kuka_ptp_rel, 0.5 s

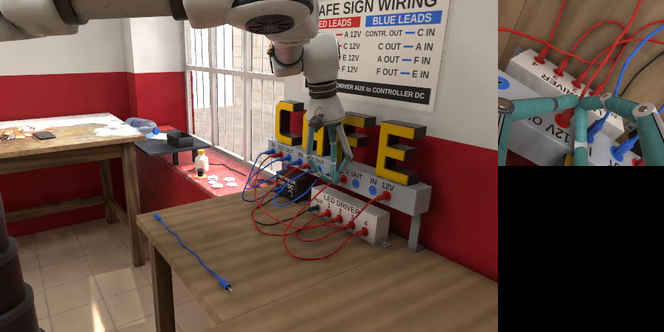R joints 97 39 -110 92 84 -67 -38, 696 -219 132, 21 -1 -98, -4 100 -2, 0, tips 0 -10 198, 2 1 198, -4 2 196. Torso joints 392. Base. Camera 54 -809 433, 54 78 -30, 82 -57 0

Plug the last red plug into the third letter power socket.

PTP_REL {A1 1.04, A2 0.45, A3 1.17, A4 0.83, A5 5.31, A6 -4.78, A7 -1.60}
GRIP(25.4)
SET_thumb({thumb_x 0.0, thumb_y -42.2, thumb_z 17.5})
SET_index({index_x 58.4, index_y 34.0, index_z 30.3})
SET_middle({middle_x -48.1, middle_y 27.4, middle_z 25.7})
SET_base({forward 0.3, left -0.1, turn_left 0.03})
